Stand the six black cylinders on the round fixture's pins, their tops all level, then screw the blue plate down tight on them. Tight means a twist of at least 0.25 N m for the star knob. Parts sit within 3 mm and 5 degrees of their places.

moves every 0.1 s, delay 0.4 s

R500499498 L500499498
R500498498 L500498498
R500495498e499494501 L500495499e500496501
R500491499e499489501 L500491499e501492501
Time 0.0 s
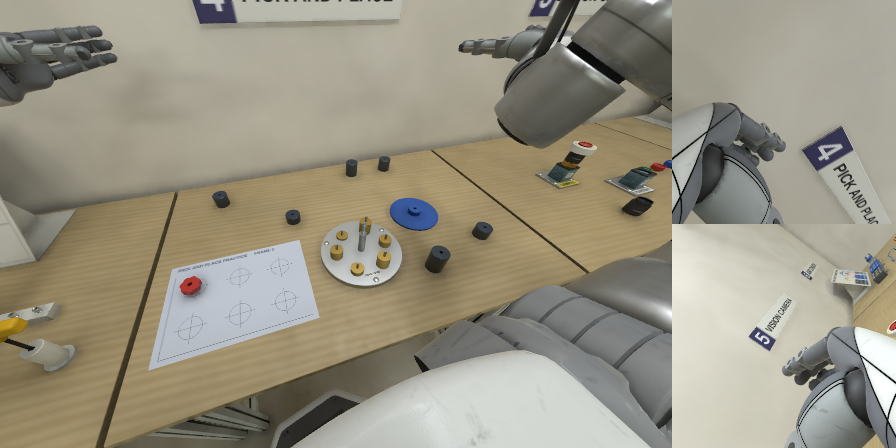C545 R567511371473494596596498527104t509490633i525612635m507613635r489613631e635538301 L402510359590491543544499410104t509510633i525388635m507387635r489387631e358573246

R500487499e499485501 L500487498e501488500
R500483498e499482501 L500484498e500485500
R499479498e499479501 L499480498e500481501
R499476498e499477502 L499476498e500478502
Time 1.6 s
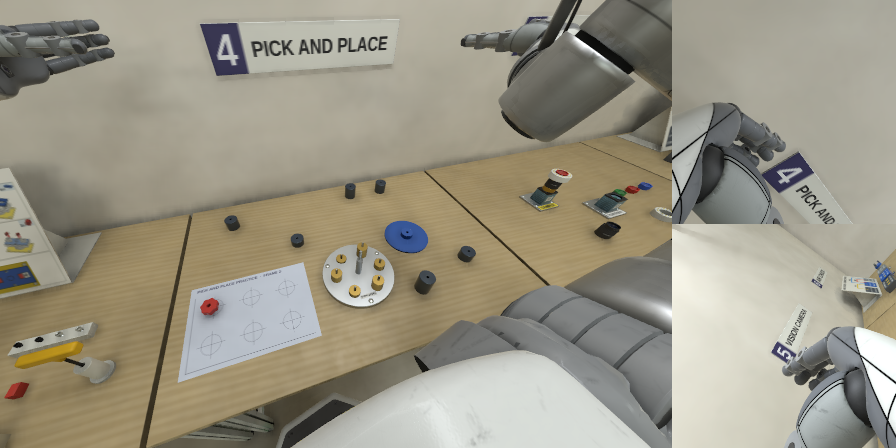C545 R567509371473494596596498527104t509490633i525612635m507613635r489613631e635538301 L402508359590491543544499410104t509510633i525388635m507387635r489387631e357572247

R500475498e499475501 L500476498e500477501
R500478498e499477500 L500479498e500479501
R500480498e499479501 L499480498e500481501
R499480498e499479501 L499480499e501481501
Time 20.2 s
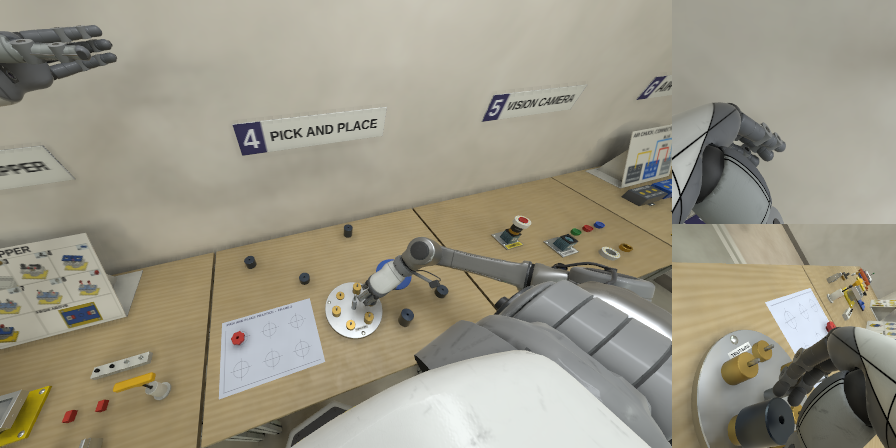C545 R528669338480595524417496444048t513519634i526583636m507583635r489544571e625596299 L402510359590491543544499410104t509510633i525388635m507387635r489387631e358573246

R475467507501501500500
R464484512501502500500
R457503516e467527528
R454514517501501500500e461534526
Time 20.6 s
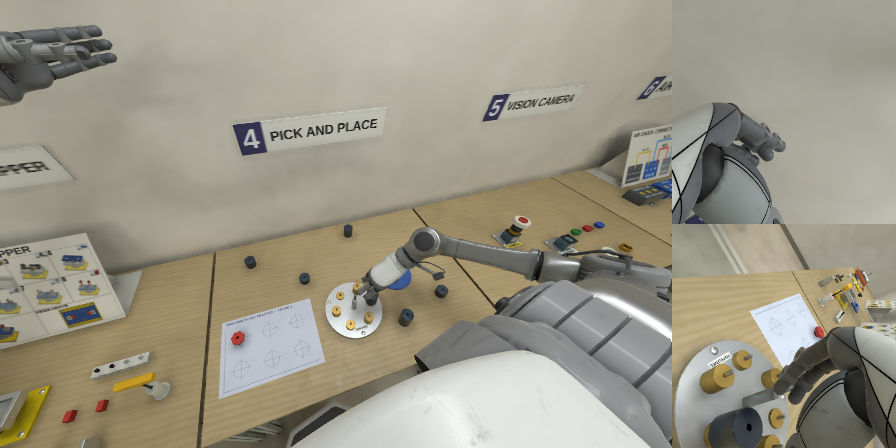C545 R526656339480595524417497445053t513516634i526585636m507586635r489543571e626589303 L402510359590491543544499410104t509510633i525388635m507387635r489387631e357573246

R454517515501501500500e459532524
R456518515501502500500e459529521
R456519515501502500500
R456519515501502500500
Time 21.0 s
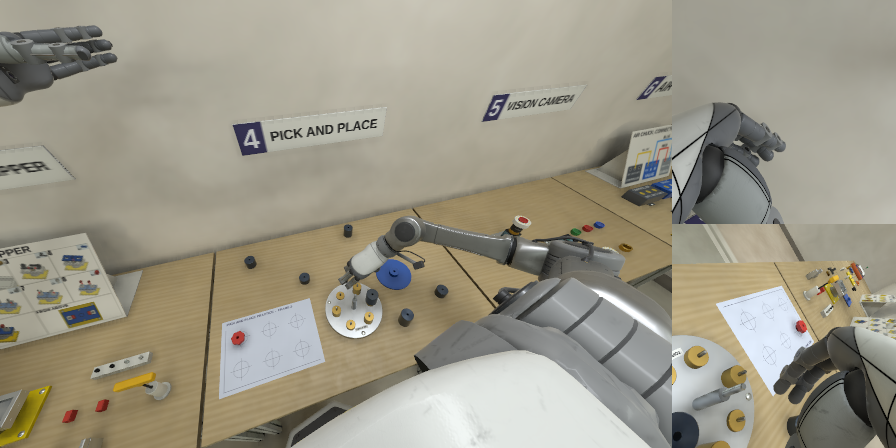C545 R507656346482595526415498447054t513516634i526586636m507586635r489543571e615597314 L402511359590491544544499410104t509510633i525388635m507387635r489387631e358573246

R456519515502501500500
R458518514502501500500
R462516513502502500500
R468514511
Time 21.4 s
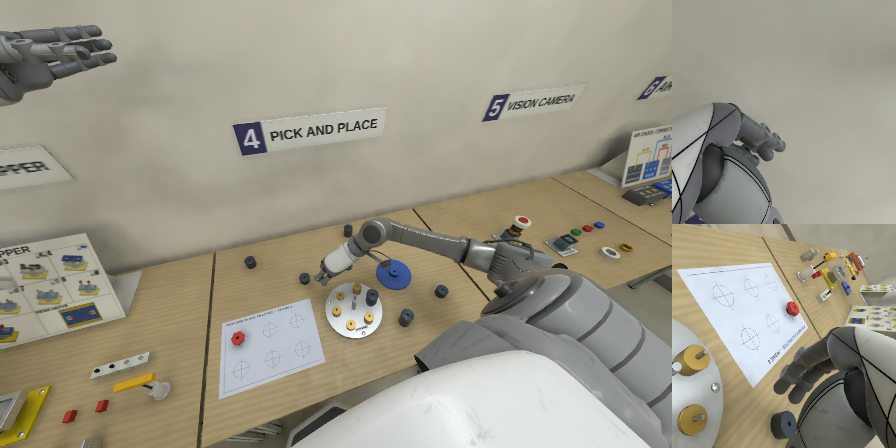C545 R491664353483595526414499449054t513516634i526586636m507586635r489543571e597608322 L403510359590491544544499410104t509510633i525388635m507387635r489387631e358573246

R474511508
R480509506501501500500
R486505504
R494502502
